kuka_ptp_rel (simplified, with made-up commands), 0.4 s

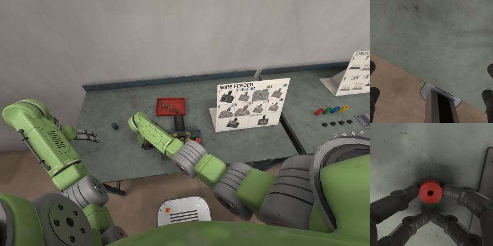R joints -41 24 29 29 151 98 -83, 474 146 19, -1 0 -100, 8 -100 -1, 26, tips 18 -21 146, 18 21 147, -18 5 147, -18 -9 147. L joints 34 -20 84 49 118 150 -156, 419 424 216, 0 0 -100, 49 -87 0, 126, tips 18 74 147, 18 -74 147, -18 -74 147, -18 74 147. Torso joints 843. Base. Head -8 58. Camera 102 -7 825, 52 -8 -85, -14 -99 0

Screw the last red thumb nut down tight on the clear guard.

R: GRIP(5.3)
R: SET_thumb({thumb_x 0.0, thumb_y 11.5, thumb_z -4.1})
R: SET_index({index_x 0.0, index_y -17.3, index_z -7.1})
R: SET_middle({middle_x 0.0, middle_y -16.7, middle_z -9.5})
R: SET_ring({ring_x 0.0, ring_y 14.8, ring_z -8.8})
